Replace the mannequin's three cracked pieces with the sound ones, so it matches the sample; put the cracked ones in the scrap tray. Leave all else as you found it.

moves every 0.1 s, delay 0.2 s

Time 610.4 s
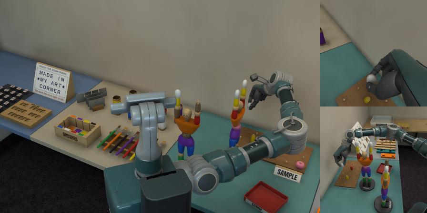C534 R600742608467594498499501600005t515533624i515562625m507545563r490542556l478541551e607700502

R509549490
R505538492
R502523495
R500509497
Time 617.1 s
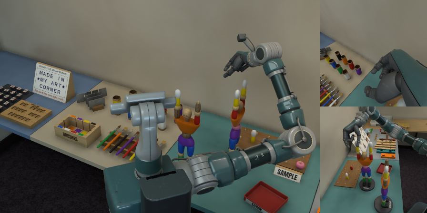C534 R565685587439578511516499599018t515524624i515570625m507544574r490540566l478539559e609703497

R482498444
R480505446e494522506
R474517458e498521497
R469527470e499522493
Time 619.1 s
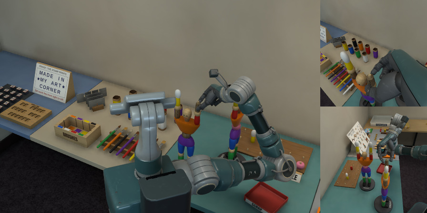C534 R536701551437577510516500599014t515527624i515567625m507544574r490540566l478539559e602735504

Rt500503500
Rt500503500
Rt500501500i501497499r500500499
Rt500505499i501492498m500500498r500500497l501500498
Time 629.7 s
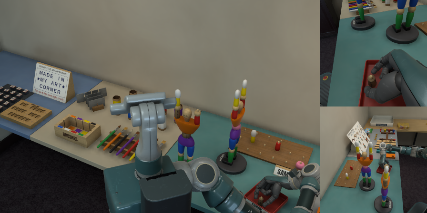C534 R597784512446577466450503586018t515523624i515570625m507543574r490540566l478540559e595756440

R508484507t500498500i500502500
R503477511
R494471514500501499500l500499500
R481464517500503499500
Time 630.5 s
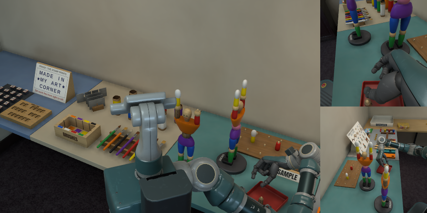C534 R592764521446578468454504589021t515522624i515572625m507543574r490540566l479539559e599752445

R466456516501510498500
R467455515501510498500
R468454514501511498500
R469453514501511498500
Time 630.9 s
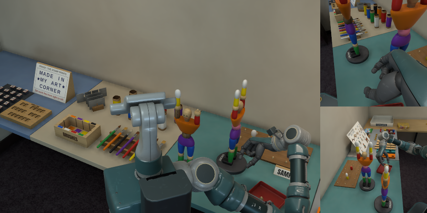C534 R580749528445580476464504593021t515522624i515572625m507543574r490540566l479539559e602749447

R469453513501512498500e513479520
R470452512501512498500e512481530
R470452512501512498500e511481538
R470452513501511498500
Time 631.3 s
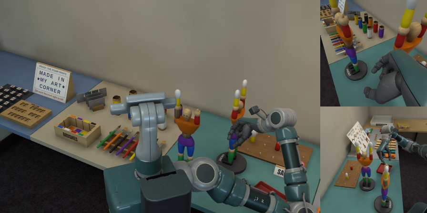C534 R566727535445583487482503598021t515522624i515572625m507543574r490540566l479539559e607743455

R468454515501511498500
R465457517501511498500
R463461519501511498500
R460468523501510498500
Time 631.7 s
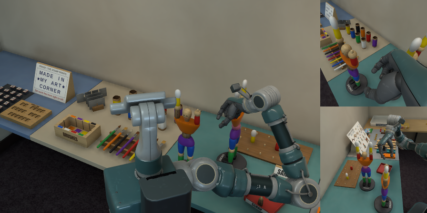C534 R554708541447585497497502600021t515522624i515572625m507543574r490540566l479539559e611732471

R457477528501509498500
R455489532501508498500
R455499532501507499500
R462509526501505500500
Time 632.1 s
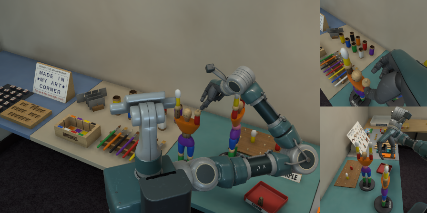C534 R537696551450586505511501599021t515522624i515572625m507543574r490540566l479539559e611713490

R471514517500503500500
R484511508
hold
R499500499501500500500
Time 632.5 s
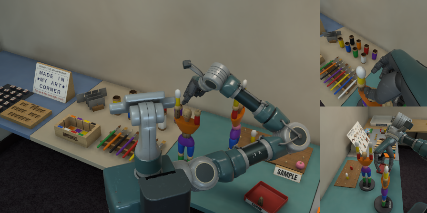C534 R523700562451587508517501599021t515522624i515572625m507543574r490540566l479539559e607702502

hold
R499499498
hold
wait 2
R500499497
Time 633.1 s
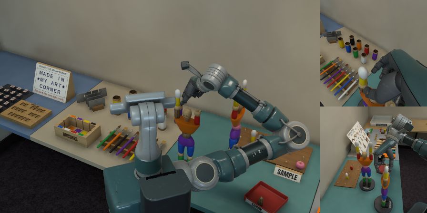C534 R522700562451587509517500599021t515522624i515572625m507543574r490540566l479539559e607701503

hold
R499499497
hold
hold
R494506499
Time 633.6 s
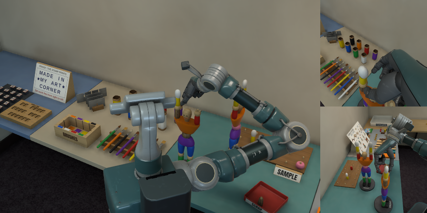C534 R522700561451587509517500599021t515522624i515572625m507543574r490540566l479539559e607702503

R490513500t500501500i500499500
R488518500t500505499i500495499r500500499
R489517500t500502500i500498500r501500500
R492512500t500506500i500496500r500500501
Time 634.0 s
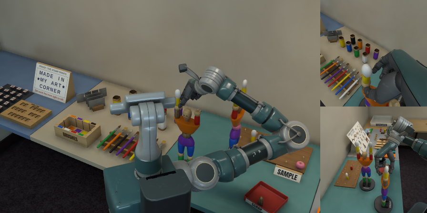C534 R520702561451587509517500599021t515522624i515572625m507543574r490540566l479539559e606702503

R495507499t500503500i500497500r500500501
Rt500503500i500495500
Rt500503500i500496500
Ri500496500
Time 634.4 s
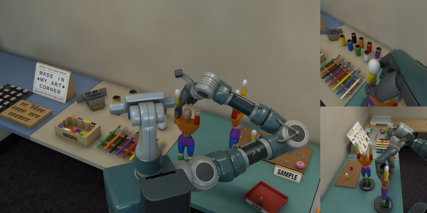C534 R517708562451587509517500599013t515528624i515567625m507543574r490540566l479539559e606702504

Rt499500500i500499500
R499499499t500504499i500494498m500500499r500500498l500501499
R499496499t501507498i501492497m500500497r500500497l501500497
R499493499t501508498i501493498r500500497l501501497
R499489499t501509498i501493499m500500497r500500497
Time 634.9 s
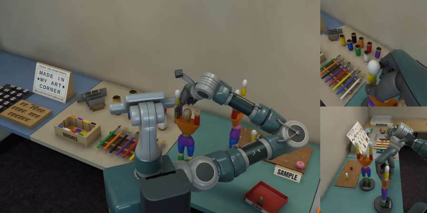C534 R517708562451587509517500599011t515528624i515564625m507543574r490540566l479539559e606702504

R500486498m500500497r500500497l501500498
R503483497i501492498m500500497r500500497l500500498
R508483497m500500497r500500497l500500498
R517484494
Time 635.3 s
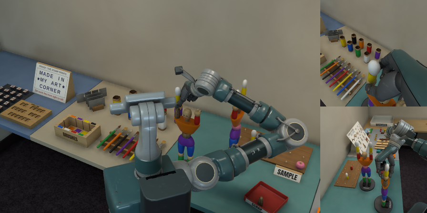C534 R517704562451587509517500599010t515529624i515564626m507544570r490540562l479540556e606700505

R528486490m500500497r500501497l500501498
R537490487
R540495485m500500497l500501498
R535500487m500501498r500501499
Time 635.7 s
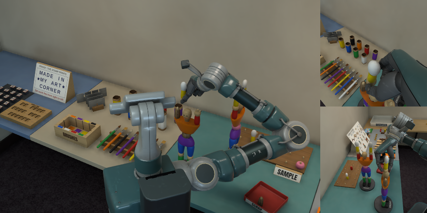C534 R524698560451587509517500599010t515529624i515564625m507544566r490540559l479540553e607702502

R527503489
R514504492
R504505494m500501499r499501499l500501499
hold
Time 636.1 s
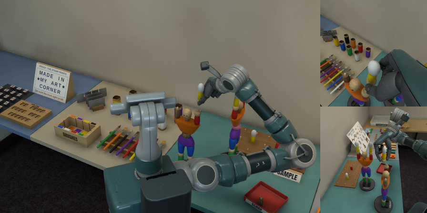C534 R538697556451587509517500599010t515529624i515564625m507544563r490541557l478541551e611711493

R499502498
R499500499
hold
R498499499
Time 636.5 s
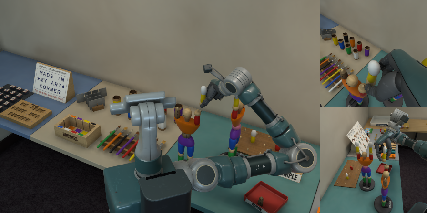C534 R540699554451587509517500599011t515529624i515564625m507545562r490542556l478542551e611714491

R494500497499500500500
R489501495497500499500
R487502494
R489502495
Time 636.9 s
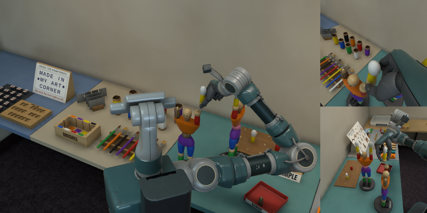C534 R539699553451587508517501599011t515529624i515564625m507545562r490542556l478542551e611713492

R494502497
R497502498
hold
R499502499
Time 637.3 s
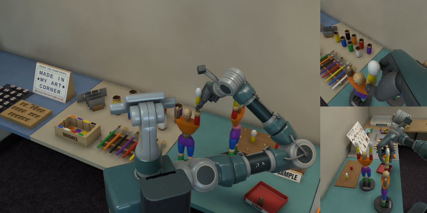C534 R536700552452587506517502598011t515529624i515564625m507545562r490542556l478542551e611711494

R499503499
R499504498
hold
hold
